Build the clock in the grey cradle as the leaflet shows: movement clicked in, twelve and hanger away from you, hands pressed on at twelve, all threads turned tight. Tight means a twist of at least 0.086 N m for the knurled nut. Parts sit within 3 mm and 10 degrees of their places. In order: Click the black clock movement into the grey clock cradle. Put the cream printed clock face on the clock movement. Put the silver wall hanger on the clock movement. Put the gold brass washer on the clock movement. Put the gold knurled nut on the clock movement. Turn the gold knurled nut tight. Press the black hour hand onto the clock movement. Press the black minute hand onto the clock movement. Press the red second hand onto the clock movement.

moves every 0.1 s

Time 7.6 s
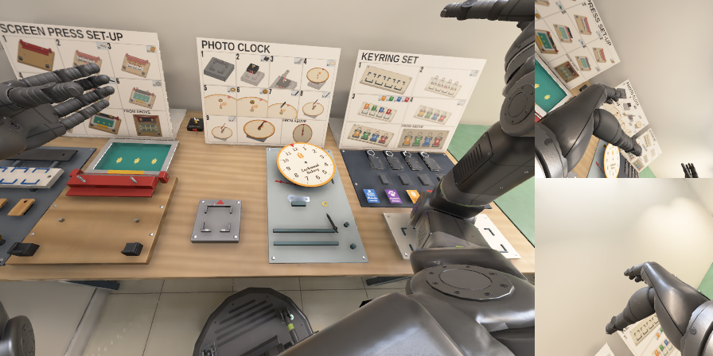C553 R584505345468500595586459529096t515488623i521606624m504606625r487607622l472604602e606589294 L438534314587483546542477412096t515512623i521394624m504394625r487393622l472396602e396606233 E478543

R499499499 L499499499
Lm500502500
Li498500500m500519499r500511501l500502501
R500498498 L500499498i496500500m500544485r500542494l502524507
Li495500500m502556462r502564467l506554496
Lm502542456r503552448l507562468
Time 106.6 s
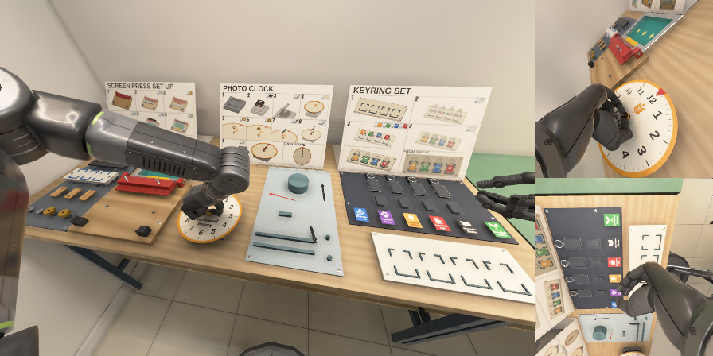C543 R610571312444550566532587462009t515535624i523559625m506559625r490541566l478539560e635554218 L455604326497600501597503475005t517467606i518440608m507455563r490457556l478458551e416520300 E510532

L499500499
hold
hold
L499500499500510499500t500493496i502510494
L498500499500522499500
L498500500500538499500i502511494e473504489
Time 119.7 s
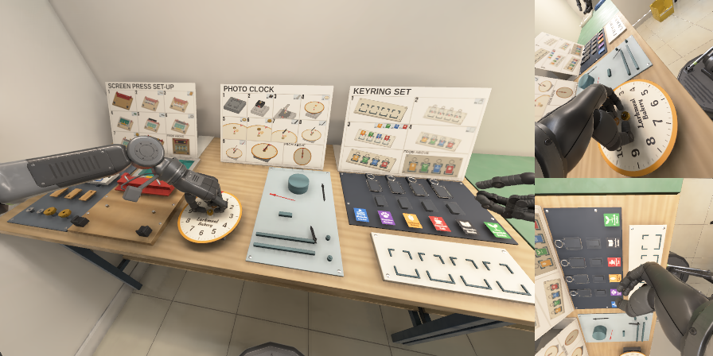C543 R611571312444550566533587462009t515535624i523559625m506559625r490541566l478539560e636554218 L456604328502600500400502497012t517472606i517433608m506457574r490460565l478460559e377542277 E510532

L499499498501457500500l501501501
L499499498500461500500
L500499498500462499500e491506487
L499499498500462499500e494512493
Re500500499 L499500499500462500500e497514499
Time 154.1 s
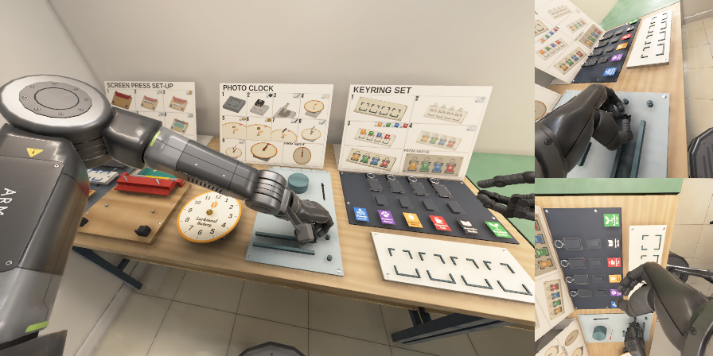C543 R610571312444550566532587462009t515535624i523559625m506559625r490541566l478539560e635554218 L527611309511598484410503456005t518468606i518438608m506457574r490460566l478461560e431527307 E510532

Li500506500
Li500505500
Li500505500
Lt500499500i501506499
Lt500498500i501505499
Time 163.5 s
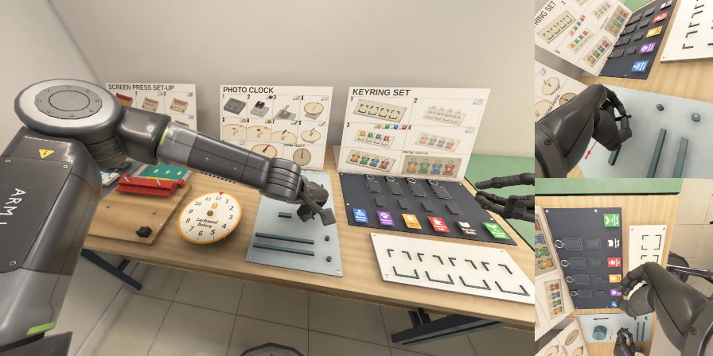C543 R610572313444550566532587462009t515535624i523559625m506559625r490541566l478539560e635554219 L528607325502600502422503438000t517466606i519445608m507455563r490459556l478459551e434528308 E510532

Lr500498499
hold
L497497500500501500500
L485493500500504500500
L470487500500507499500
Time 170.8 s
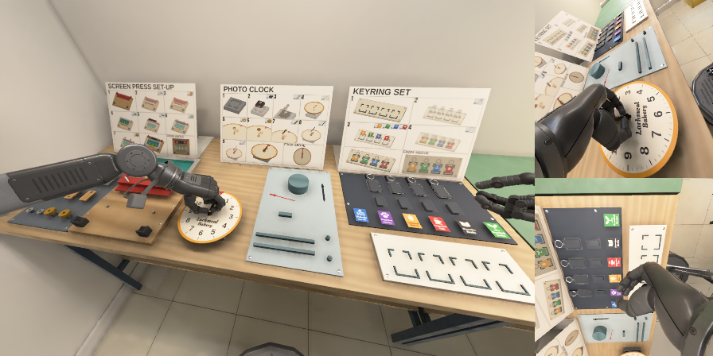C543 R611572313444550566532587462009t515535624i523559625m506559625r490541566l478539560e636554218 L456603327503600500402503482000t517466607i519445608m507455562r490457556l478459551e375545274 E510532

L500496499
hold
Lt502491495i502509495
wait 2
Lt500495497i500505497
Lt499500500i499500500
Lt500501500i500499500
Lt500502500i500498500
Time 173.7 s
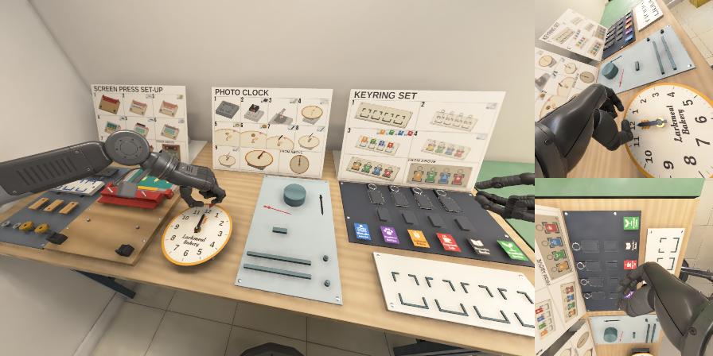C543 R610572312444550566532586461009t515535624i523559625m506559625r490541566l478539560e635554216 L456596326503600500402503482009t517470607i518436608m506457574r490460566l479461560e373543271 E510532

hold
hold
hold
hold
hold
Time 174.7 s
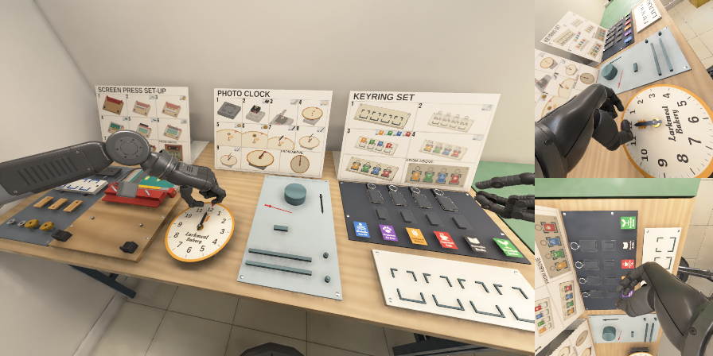C543 R611572313444550566532587462009t515535624i523559625m506559625r490541566l478539560e636554219 L457596328503600500402503482009t517470607i518436608m506457574r490460566l479461560e374544273 E510532

L527498506500506500500
L542497509500510500500
L550497512500512500500e537487541
L557497514500514500500
L561497515501514500500
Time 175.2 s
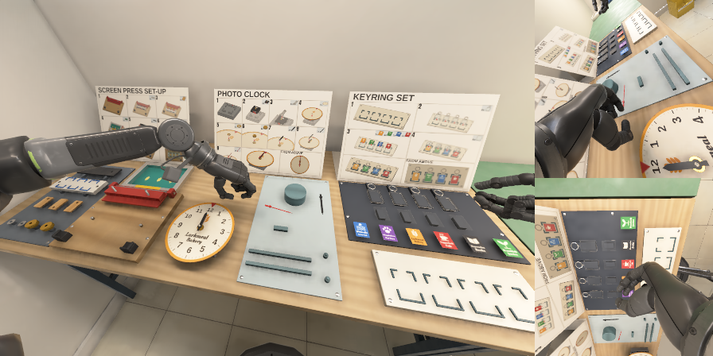C543 R611572313444550566532587462009t515535624i523559625m506559625r490541566l478539560e635554219 L479595334503600499400503500009t517470607i518436608m506457574r490460566l479461560e389539290 E510532

L562498514501515499500e555498541
L561499514501515499500e557501536
L560502514501514499500e562504533
L561505514501514500500
L560509514500514500500
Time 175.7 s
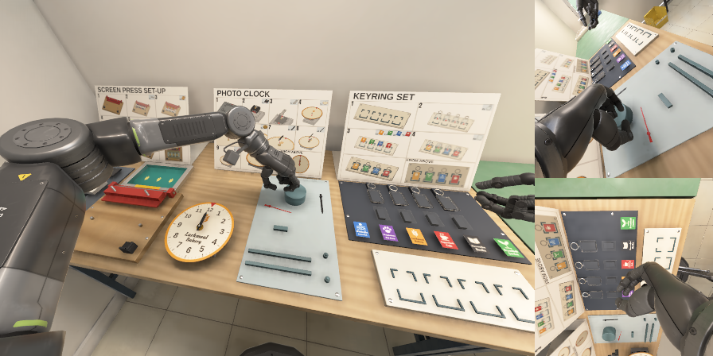C543 R611572312444550566532587462009t515535624i523559625m506559625r490541566l478539560e635554218 L509596341502600499403503525009t517470607i518436608m506457574r490460566l479461560e418540307 E510532

L560511515500514500500
L557511514500513499500e574518512
L553510513501512499500e573516504
L543510510502510499500e564515499
L534511507501507499500e555516495
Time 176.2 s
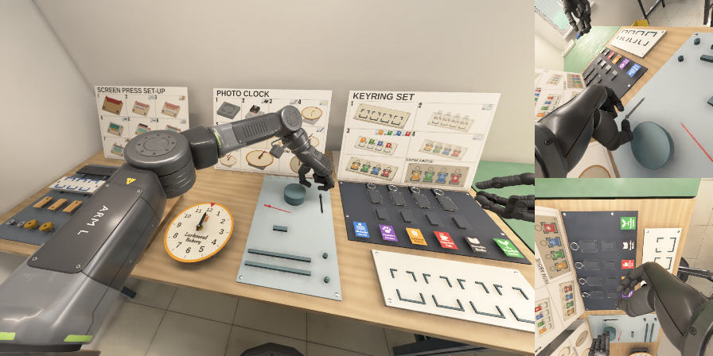C543 R610572312444550566532587462009t515535624i523559625m506559625r490541566l478539560e635554218 L535602347503600498410503544009t517470607i518436608m506457574r490460566l479461560e451548312 E510532

L523512505501504500500
L516512504501502500500
L509509503
L504505501e512510498
hold
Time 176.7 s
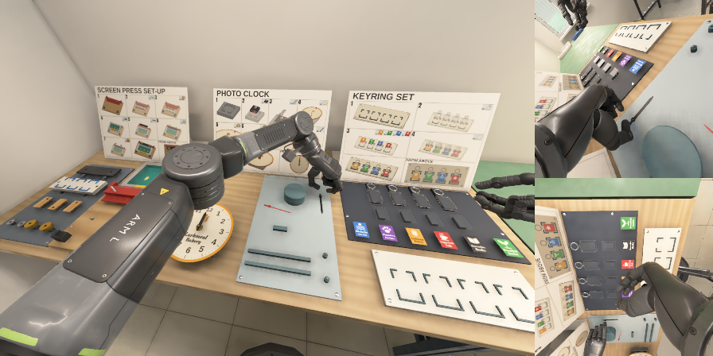C543 R610572312444550566532587462009t515535624i523559625m506559625r490541566l478539560e635554218 L541607348503600499412503547009t517470607i518436608m506457574r490460566l479461560e465554310 E510532

L499499499500500500500
hold
hold
hold
L498505499
L498511498500501499500
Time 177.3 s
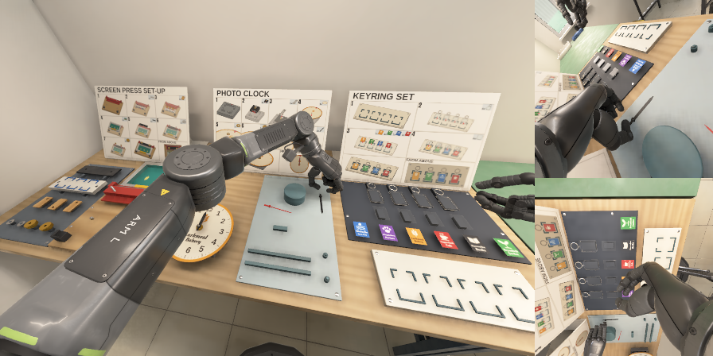C543 R610572312444550566532587462009t515535624i523559625m506559625r490541566l478539560e635554218 L541607349502600499412503547009t517470607i518436608m506457574r490460566l479461560e465555310 E510532

L498515498
L498513499e503513499
L498510499e503511498
L499506498e503507499
L499503499
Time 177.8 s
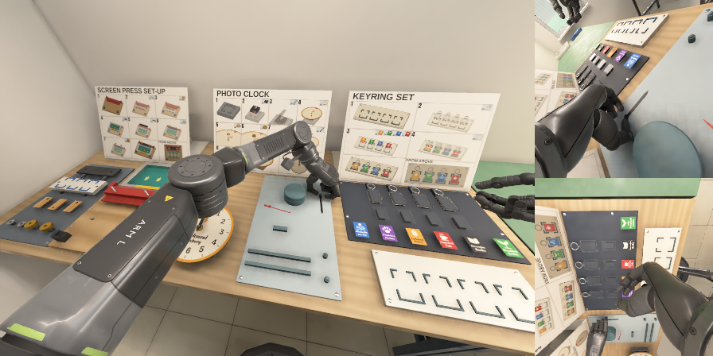C543 R610572312444550566532587462009t515535624i523559625m506559625r490541566l478539560e635554218 L541614348503600498412504547009t517470607i518436608m506457574r490460566l479461560e465560310 E510532

L499502499
hold
hold
hold
Lt501495500i501505500
hold
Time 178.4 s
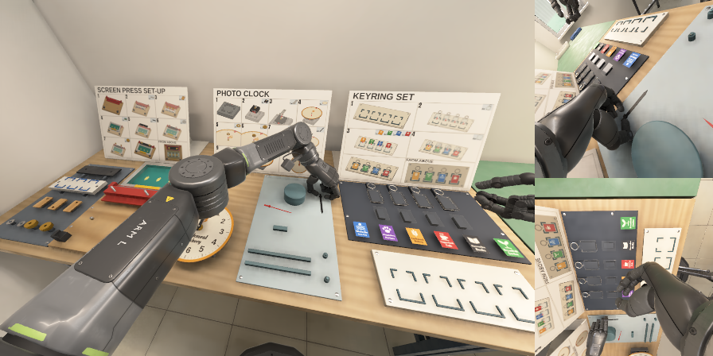C543 R610572312444550566532587462009t515535624i523559625m506559625r490541566l478539560e635554218 L541614348503600498412503547005t517468607i518438608m506457574r490460566l479461560e466560309 E510532

Li500505500
Li500505500
Li500505500
Lt500499500i501505500
Lt500498499i501506499
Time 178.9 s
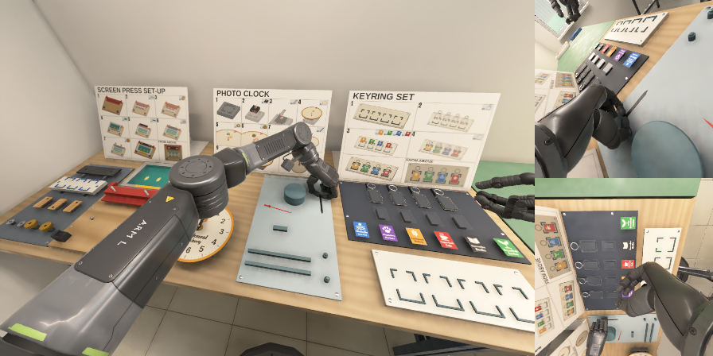C543 R610572312444550566532587462009t515535624i523559625m506559625r490541566l478539560e635554218 L541614348503600498412503547000t518465607i519445609m506457574r490460566l479461560e466560309 E510532

Lt499499499i500501499
Lt500499498i500502498r500500499l500500499
Lt500497497i500503497m500500497r500500497l500500498
L499498499t501496498i501504498l501500497
L499495498t501495498i501505498m500500497r500500497
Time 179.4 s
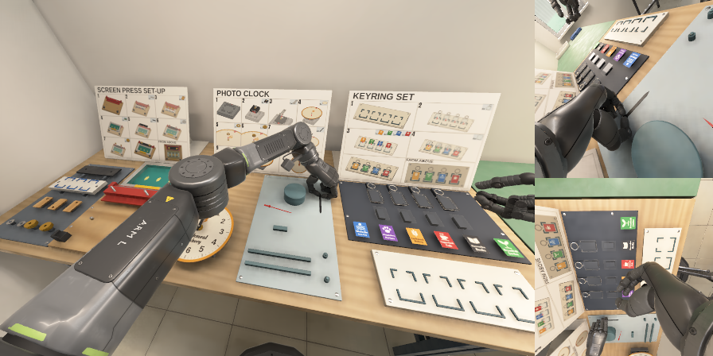C543 R610572312444550566532587462009t515535624i523559625m506559625r490541566l478539560e635554218 L541614348503600498412503547000t518465606i519446608m506457571r490460563l479461557e466560309 E510532

L499492498m500500497r500500497l501499497
L499489499i501506497m500500497r500500497
L499485499t501494497m500500497r500500497l500500498
L499480499m500500497r500500497l500500498
L498477499
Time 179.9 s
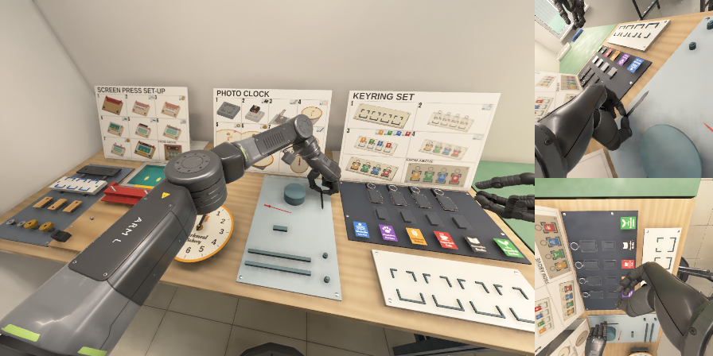C543 R610572312444550566532587462009t515535624i523559625m506559625r490541566l478539560e635554218 L541608348503600499412503547000t518465606i519446608m506456567r490460559l479460554e465557310 E510532

L498477499m500500497r500499498l500499498
L499482498
L499488498
Lm500499498r499499498l500499499
L499498499
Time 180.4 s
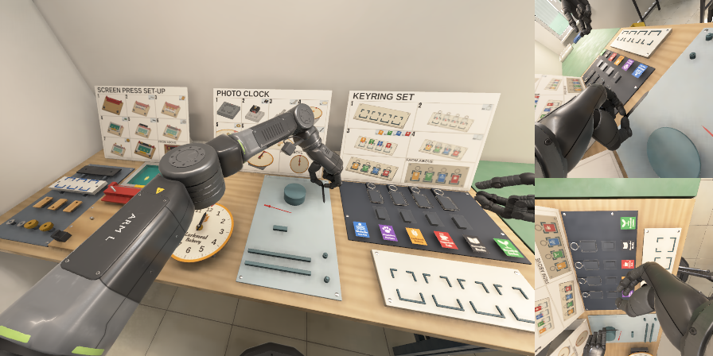C543 R610572312444550566532587462009t515535624i523559625m506559625r490541566l478539560e635554218 L541602348503600499412503547000t518465606i519446608m506456564r490459557l478459552e465554310 E510532

L499499499
Lm500499499r500498499l500499499
hold
L497499499500498500500
L490497497500491500500
L483496493500484500500
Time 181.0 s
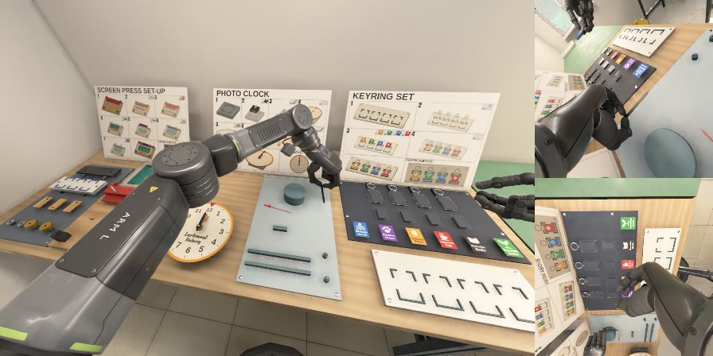C543 R610572312444550566532587462009t515535624i523559625m506559625r490541566l478539560e635554218 L539601348503600499409503541000t518465606i519446608m506455562r490457556l478458551e461554311 E510532

L476494491500478500500e443487508
L471493489500472500500e438479502
L466492487500467500500e436470496
L464492484500463500500
L463492483499462499500
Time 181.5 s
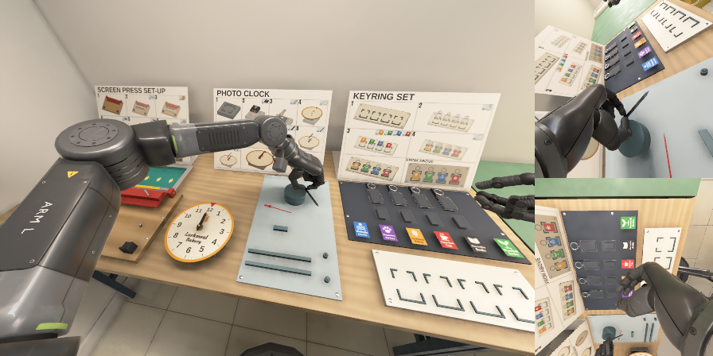C543 R610572312444550566532587462009t515535624i523559625m506559625r490541566l478539560e635554218 L524599343502600501401502490000t518465606i519446608m506455562r490457556l478458551e432542311 E510532

L463491484499462499500e463446479
L465492485499464499500
L465492486499465500500e485448475
L466493485499465500500e481472481
L465493486499464500500e479486485
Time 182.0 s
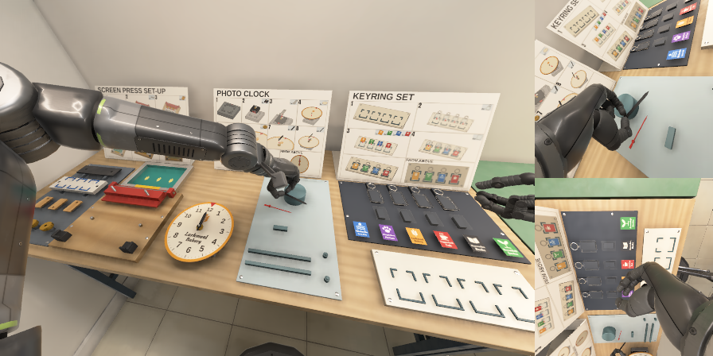C543 R610572313444550566532587462009t515535624i523559625m506559625r490541566l478539560e635554219 L508595336503600502423503437000t518465606i519446608m506455562r490457556l478458551e418519300 E510532

L463494487500462501500
L460494486500459501500
L459495484500457501500
L458497484500456500500e497489491
L457499484500455501500e502489494
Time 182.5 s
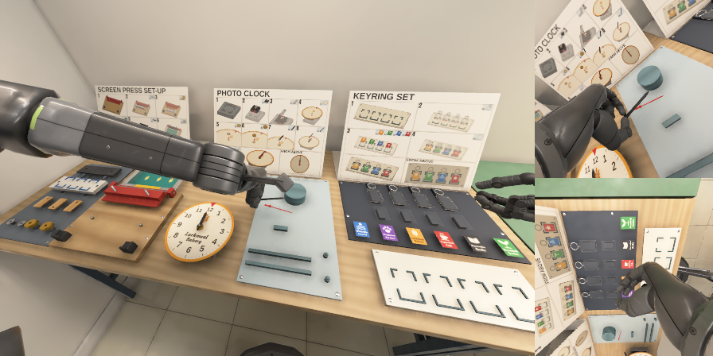C543 R610572312444550566532587462009t515535624i523559625m506559625r490541566l478539560e635554218 L489593329502600503481503402000t518465606i519446608m506455562r490457556l478458551e410515294 E510532

L456501484500455501500e505490496
L457501484499456501500e506491497
L456502484499456501500e506493498
L456502483499456502500e505495499
L456502483499456502500e503496499
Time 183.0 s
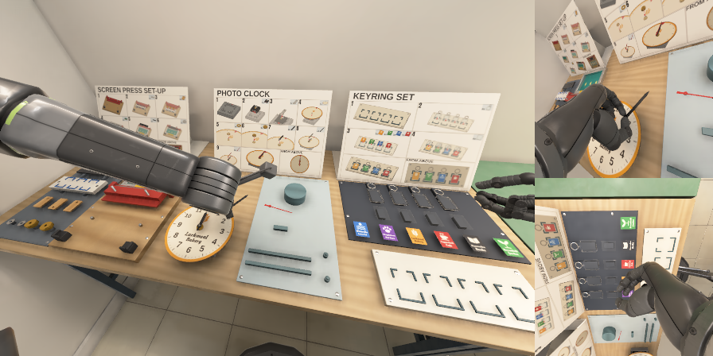C543 R610572313444550566532587462009t515535624i523559625m506559625r490541566l478539560e635554219 L468594321499600503551503414000t518465606i519446608m506455562r490457556l478458551e411511292 E510532

L458503484499458501500
L461505486499463501500
L468508487499472501500
L475511490499481501500
L482510492499489501500
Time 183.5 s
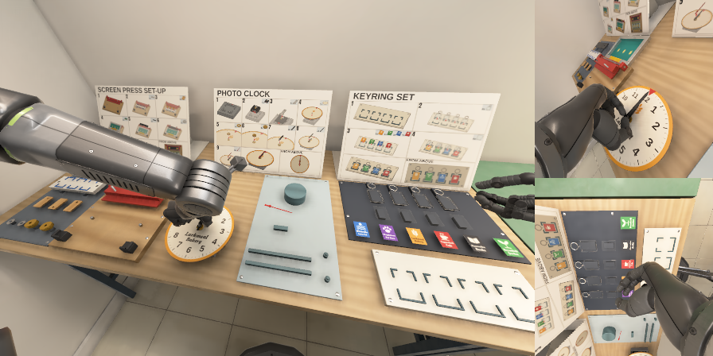C543 R611572313444550566532587462009t515535624i523559625m506559625r490541566l478539560e635554219 L452598316498600502585503448000t518465606i519446608m506455562r490457556l478458551e408513292 E510532

L490507496499495501500
L495503498
L498500499500499500500
L499499499
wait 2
L499500499500499500500
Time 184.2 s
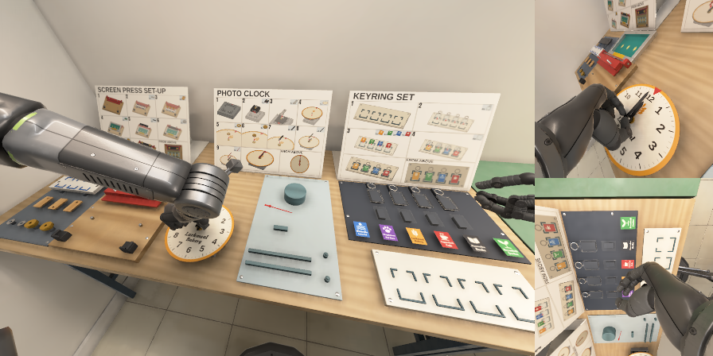C543 R611572313444550566532587462009t515535624i523559625m506559625r490541566l478539560e635554219 L451600315497600501587503451000t518465606i519446608m506455562r490457556l478458551e407514292 E510532

L498500499
L498501499
L498502499
L499504499
L499504499e499505503
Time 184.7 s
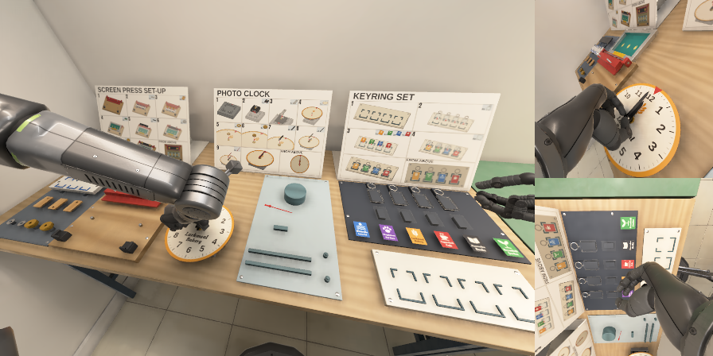C543 R611572313444550566532587462009t515535624i523559625m506559625r490541566l478539560e635554219 L450601315497600501587503452000t518465606i519446608m506455562r490457556l478458551e407515293 E510532

L499503500e497509504
L499503500e496510504
Le498507503
L499501499
hold
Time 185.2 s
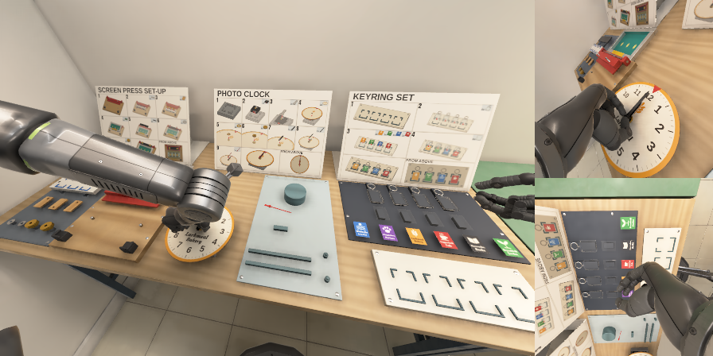C543 R611572313444550566532587462009t515535624i523559625m506559625r490541566l478539560e635554219 L451602315497600501587503452000t518465606i519446608m506455562r490457556l478458551e406518294 E510532

hold
hold
L499504499
L499507499
L499509499
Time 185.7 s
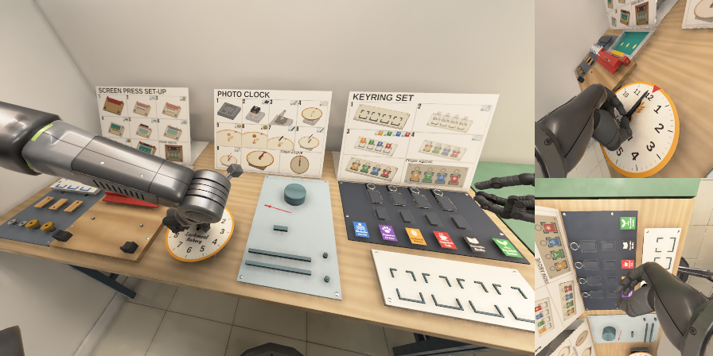C543 R611572313444550566532587462009t515535624i523559625m506559625r490541566l478539560e635554219 L451603316497600502587503452000t518465605i519446607m506455562r490457556l478458551e406519295 E510532

L499510500
L499509500
hold
L498509500
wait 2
L498504500t501493499i502508497
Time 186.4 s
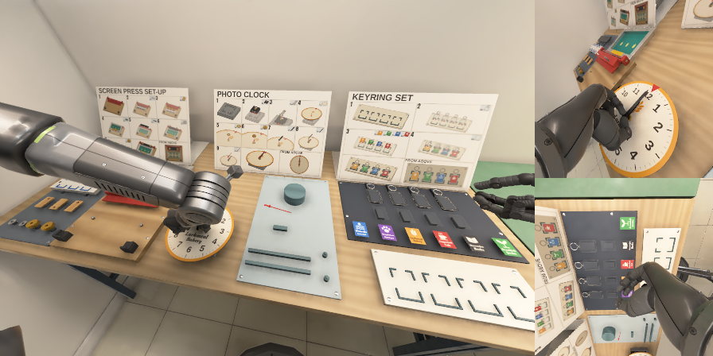C543 R610572313444550566532587462009t515535624i523559625m506559625r490541566l478539560e635554220 L451604316497600502587503451000t518464604i519445607m506455562r490457556l478458551e406519295 E510532

L498500500
L498498500
L499496500t500492497i500508496
L499496500
L499496500t500495498i499505497m500501501r500500501l501501501
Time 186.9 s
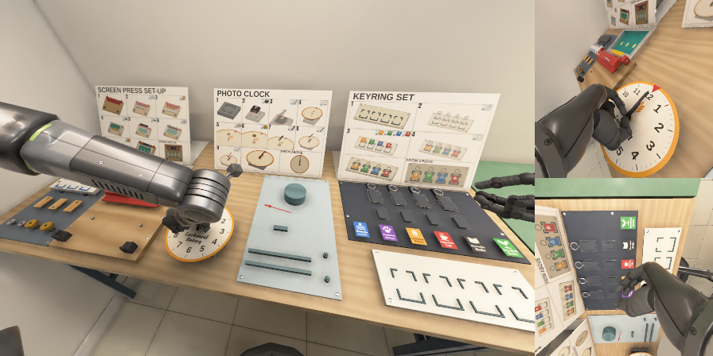C543 R610572313444550566532587462009t515535624i523559625m506559625r490541566l478539560e635554219 L451603315497600501587503452000t518464606i520446609m506455562r490457556l478458551e406519294 E510532

Lm500501502r500501502l501501502
hold
Lm500500503r500501502l500501502
Lt501493496i501506496
Lt501492496i502507496m500500501
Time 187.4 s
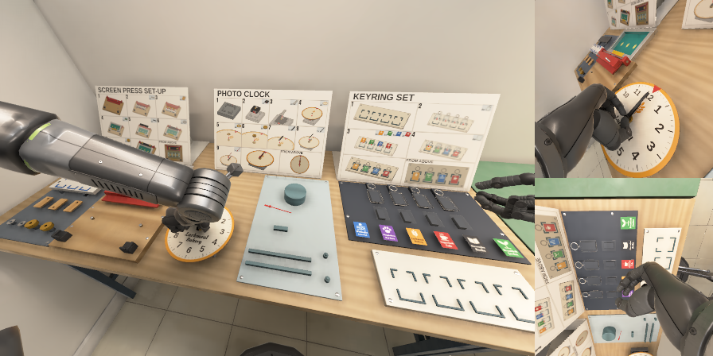C543 R611572313444550566532587462009t515535624i523559625m506559625r490541566l478539560e635554218 L451602315497600501587503451000t518465607i519446609m506456566r490458559l478459553e406518294 E510532

Lt501496498i501504498
Lt500501500i499500500m500500499r500500499l500499499
L499498500i499499500
Lt500502500i500498500
Lt500503500i500495500m500500501r500500501l501501501
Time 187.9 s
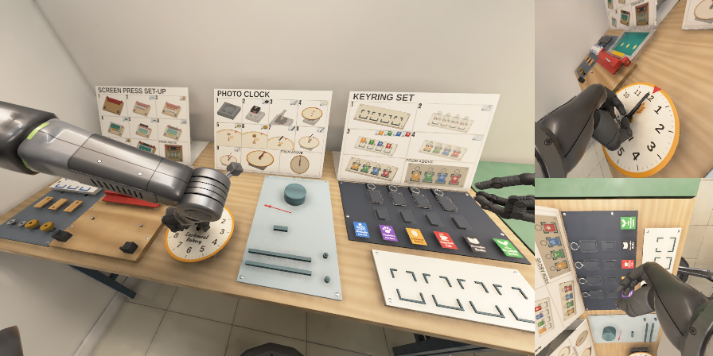C543 R611572313444550566532587462009t515535624i523559625m506559625r490541566l478539560e635554219 L451602315497600502587503451001t518466607i519445609m506456565r490458558l478458553e406518294 E510532

Lt500506501i499491499m500499503r500501504l501502503
Lt500504500m500500506l500500503
Lt500501499m500500506r500500504l500500503
Lm500501505r500499503l500500503
Lt500499500m500501504r500500502
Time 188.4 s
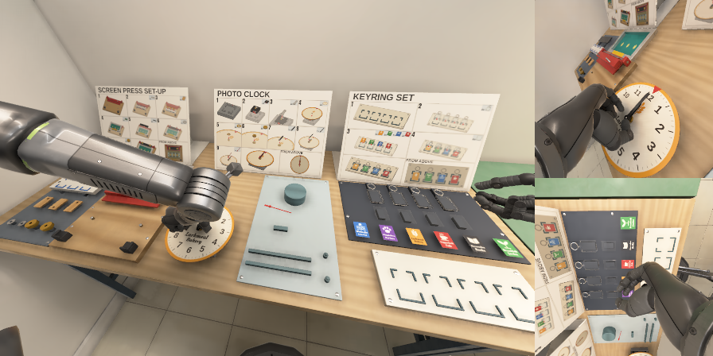C543 R611572313444550566532587462009t515535624i523559625m506559625r490541566l478539560e635554219 L451602315497600501587503451008t518469606i518436608m506456572r490459563l478460557e406518294 E510532

L499499499r500500502
L499497499l500500501
L499495499r500500502
L499492500r500501501l500501501
L503489502500504500500r500501501
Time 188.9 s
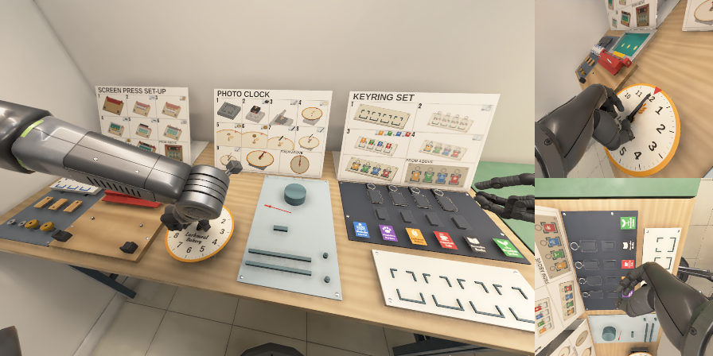C543 R611572313444550566532587462009t515535624i523559625m506559625r490541566l478539560e635554219 L451600315497600501587503451008t518469607i518436608m506457574r490460566l478460559e405518293 E510532

L510486505500511500500l501501501
L521487511500523500500
L532493517500534500500e507494501
L539499521500542499500e507500503
L542501522500545499500e504502503
